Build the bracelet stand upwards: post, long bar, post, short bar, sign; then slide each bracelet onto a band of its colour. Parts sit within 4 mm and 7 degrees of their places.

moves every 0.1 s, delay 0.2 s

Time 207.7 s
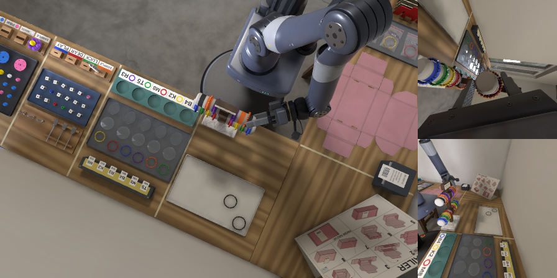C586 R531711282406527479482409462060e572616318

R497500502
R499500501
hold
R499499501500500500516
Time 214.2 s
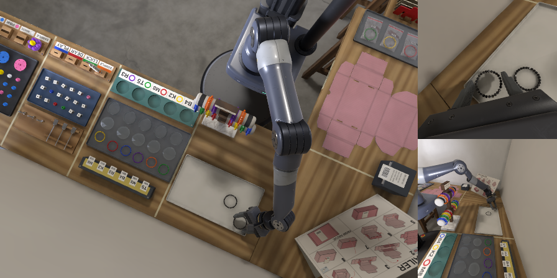C586 R531763182440576473450490586063e560670267

R508468553521488514500
R509468556522488514500
R510469557522487514500
R509470556521487514500
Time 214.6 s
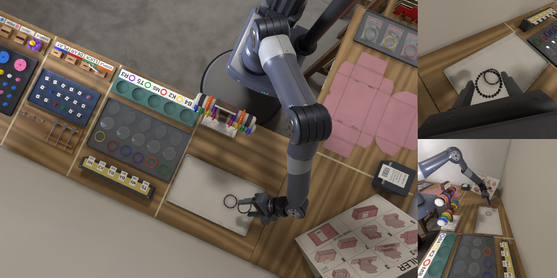C586 R535750204429569483441455567063e566653275

R509469556521487514500
R509470555521487514500
R509470556522487514500
R508470555521488515500
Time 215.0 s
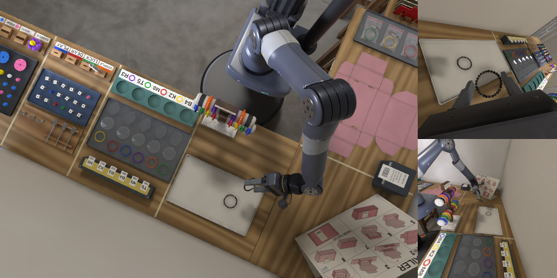C586 R540737227419558488442427536063e572639287

R508469556521487515500
R508470555521487514500
R508470554521487514500
R507472552520488514500
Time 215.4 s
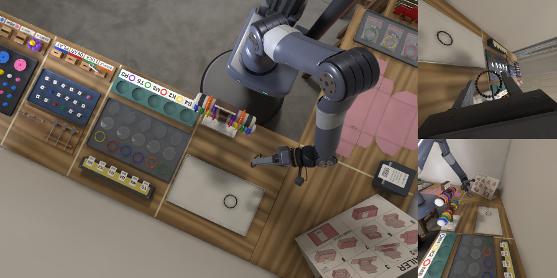C586 R544724251411544486456410500063e577628300

R505475547518489513500
R502479540516491511500
R497486529512494508500
R493491520507496505500
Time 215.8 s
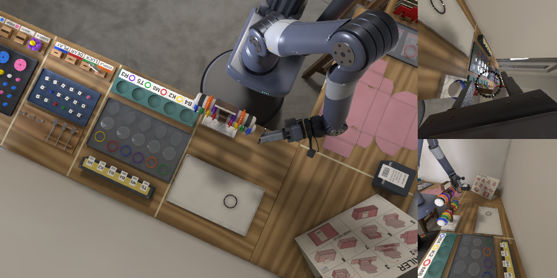C586 R547714271407531481476408469063e579620314

R494496510
hold
hold
hold
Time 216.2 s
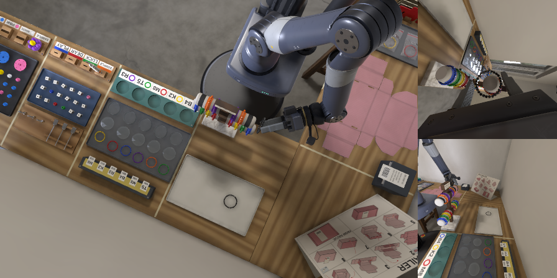C586 R545712276406528479481409462063e579619317

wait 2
R499500500
hold
R498500500
hold
R499500501
R499500501
R494499502
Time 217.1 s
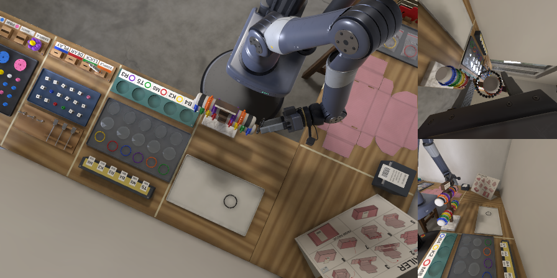C586 R545712276406528479481409462063e579619317

R489498504
R487498505
R488499505
R488499505
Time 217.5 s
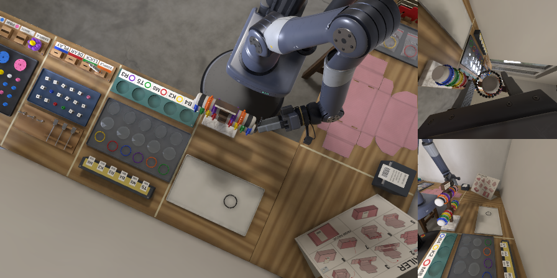C586 R542711277406528479481409462063e577618317

R487499506501500500500
R487500507
R488500506
R492500504
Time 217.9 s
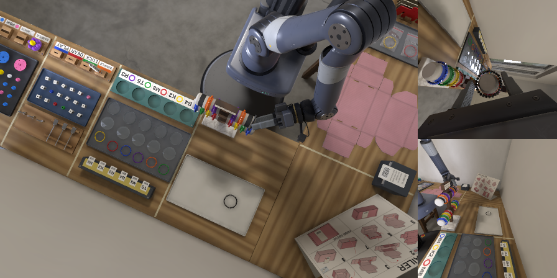C586 R536711280406528479481410461063e574617318

hold
hold
R499499500
R499499500500500500513
hold
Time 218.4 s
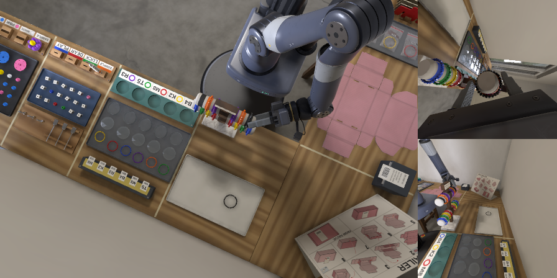C586 R534711280406528479481410461063e573616318

R499500501
hold
R501500500
R509500495
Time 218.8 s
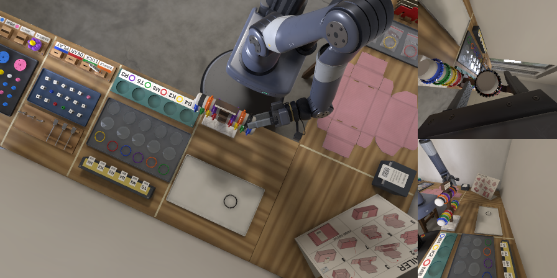C586 R535711280406528479481410461076e573616318

R516502489499499498500
R513508480497498493500
R506516470495497487497
R498523461494496481500
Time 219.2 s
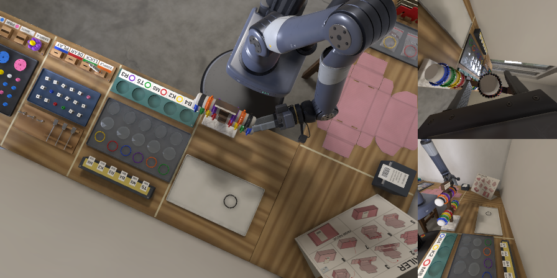C586 R540714273409534477476410464075e575617317

R493529455492495477500
R490532453491494475500
R489534452491494473500
R488533453492495473500
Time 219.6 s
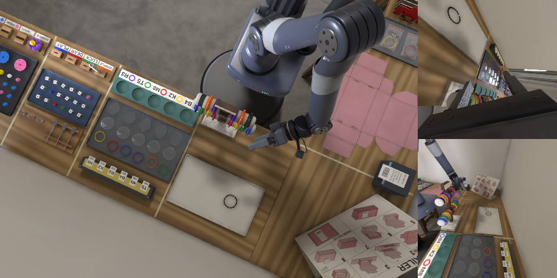C586 R537725256424555467452417471073e568618312

R488533453491495473500
R489532453491494473500
R489531454491494473500
R488530453492495472500
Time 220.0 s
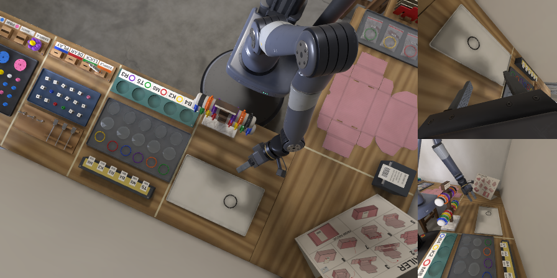C586 R532739235453575454425438475073e556621303

R488529453493495472500
R488528453494495472500
R489528455494495472500
R490525459496495475500
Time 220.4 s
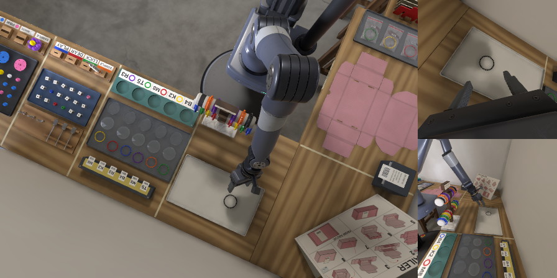C586 R527752215489581443408469475073e541632290

R491522467497496479500
R494519479498498485500
R496515489499499491500
R498508496
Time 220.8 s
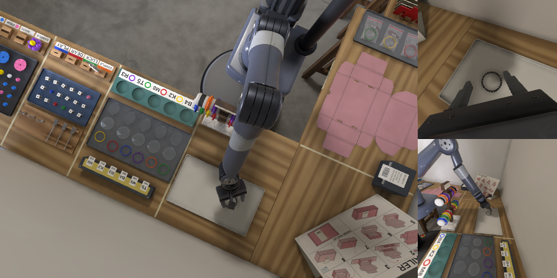C586 R523764200518578439405499470073e528647281

hold
R500499501499500500500
hold
hold
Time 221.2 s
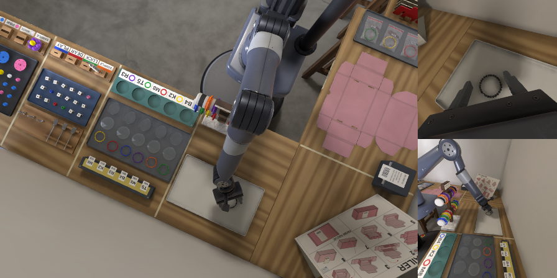C586 R523765199519577439405500470073e526650279

hold
hold
R501499501
hold
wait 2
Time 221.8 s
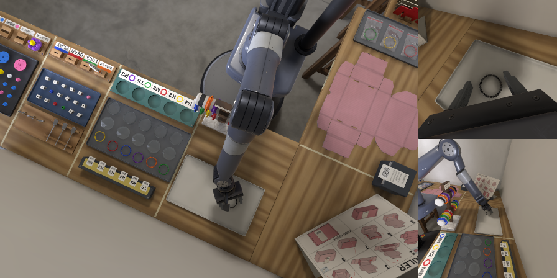C586 R523765199519577439405500470073e527650279

R499505502
R499512503
R499514502
R499512501
R500511501
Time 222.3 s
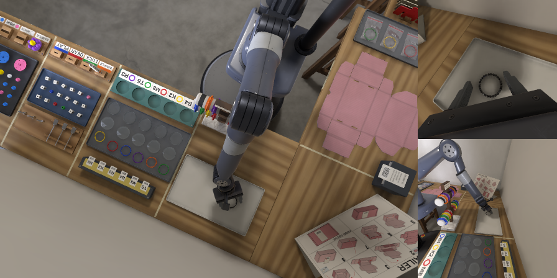C586 R523769199519577439405500470073e526653278

R500509502
R500504501
hold
R500500501500500500486
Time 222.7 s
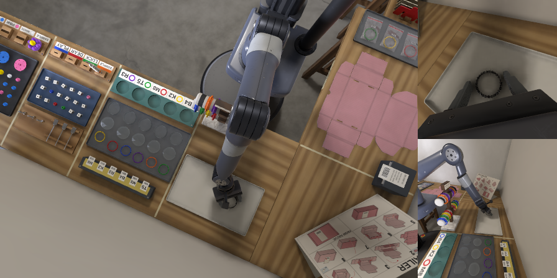C586 R523773199519577439405500470073e525656276

hold
hold
hold
hold
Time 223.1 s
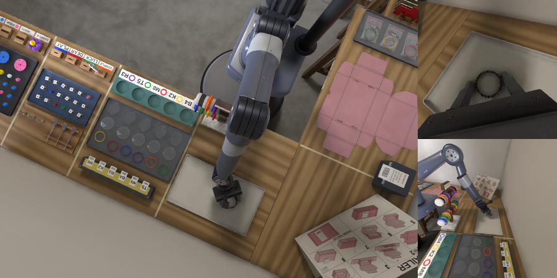C586 R522773199519577439405500470063e525656276

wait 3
R500491502
R499481504500500498500
R492474513501503494500
R485473523502506489500
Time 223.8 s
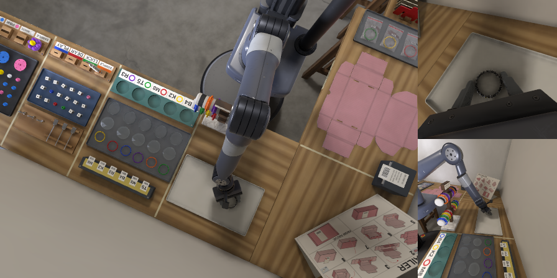C586 R522769200520576439405501470063e525653278

R479473534503509484500
R474472544504512480500
R471472549505513478500
R470473549504512477500
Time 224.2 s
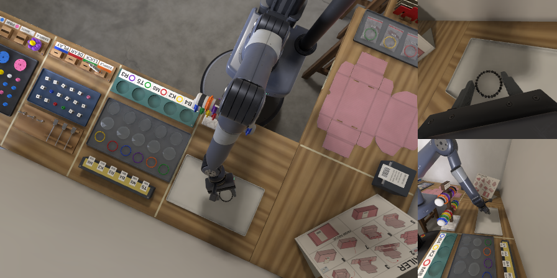C586 R514758214529573438404523483063e517642289

R470474550504512477500
R470474550504513478500
R470473551504513478500
R470474551504512477500
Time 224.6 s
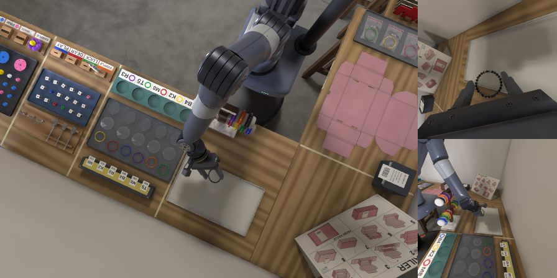C586 R501746235540565436416554503063e506635304

R470474551504512477500
R472474551504513477500
R473474552504513477500
R474474552503513478500
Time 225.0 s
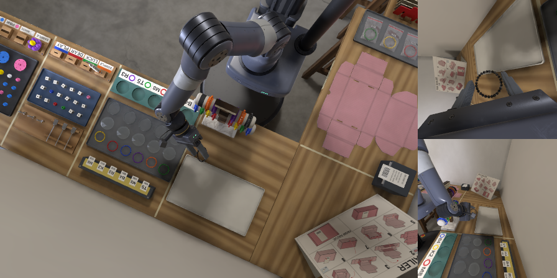C586 R488735258548554430442579521063e497631321

R476474553503513477500
R480473554503513477500
R486472555504513477500
R493473554504513478500
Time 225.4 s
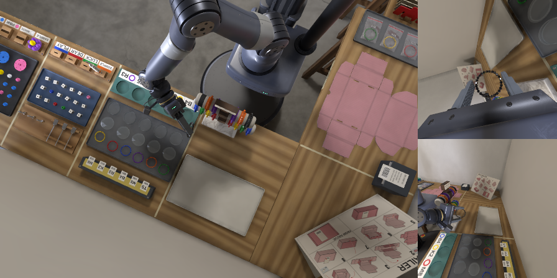C586 R478724281549540423477592533063e493629338

R501475548503511480500
R508479538502508484500
R511485524502506489500
R512491512501503493500
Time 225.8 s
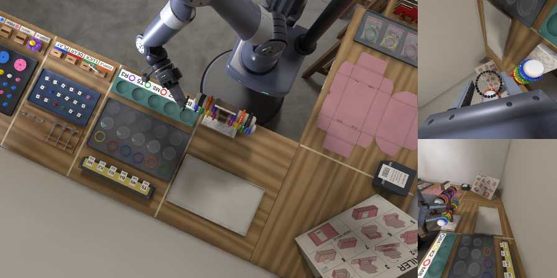C586 R478713302546530416510592538063e496624352

R508496504
R503499501500500499500
hold
hold
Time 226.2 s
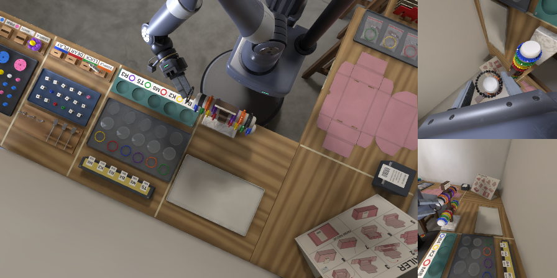C586 R481711305545528415518590539063e499622354

hold
hold
R500500499
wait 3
R506500498
R511500495
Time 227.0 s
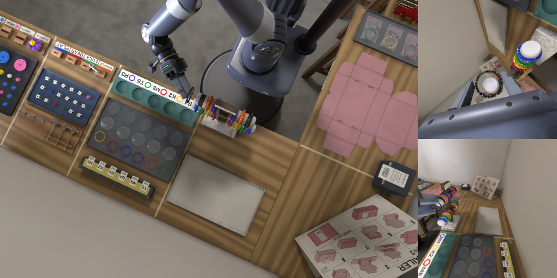C586 R481711305545528415518590539063e498622354

R513500494
R512500495
R512500495
R513500495
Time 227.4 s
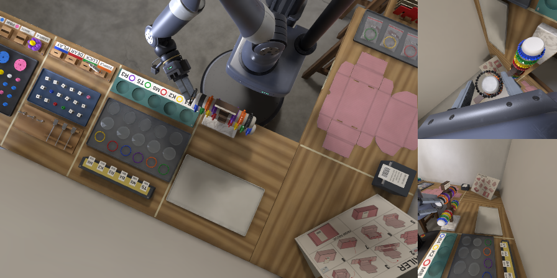C586 R485711303545528415518591539063e500621353

R513500495
R513500495
R508500496
hold
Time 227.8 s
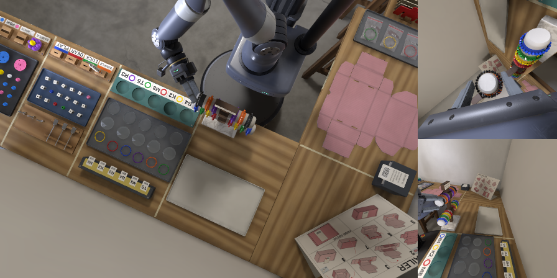C586 R491711301545528415518591539063e503620352

hold
hold
R500499501500500500514
hold
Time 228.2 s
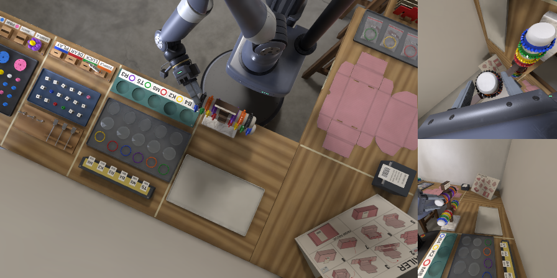C586 R492711300545527415518590539063e503620351

R501500500
hold
R499500500
R492500503
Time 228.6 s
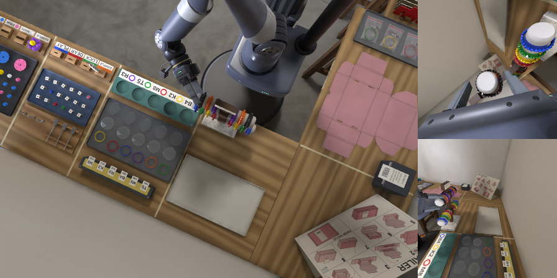C586 R492711300545527415518591539077e503619351

R484499507500500501534
R475497510
R468494510
R465491508
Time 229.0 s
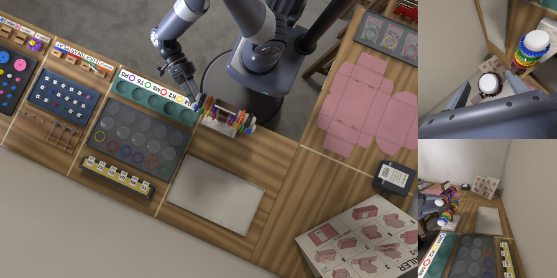C586 R486711303545528415517591539090e501621353

R467490506
R474491504
R483494503
R492497501
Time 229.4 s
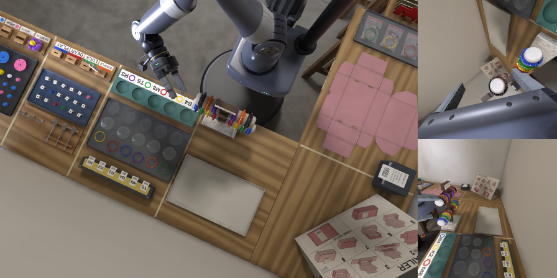C586 R472707306545528415517591539110e497624354

hold
hold
hold
hold
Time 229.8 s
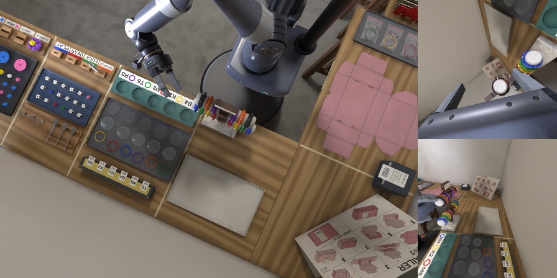C586 R469706306545528415517591539110e496624355

hold
hold
hold
hold
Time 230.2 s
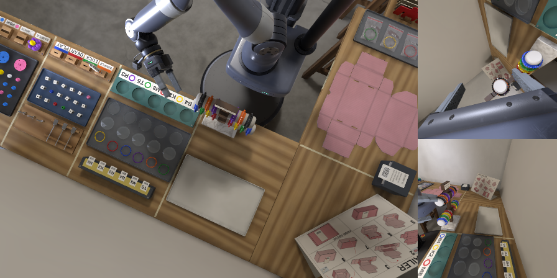C586 R469706306545528415517591539110e496624355

hold
hold
hold
hold
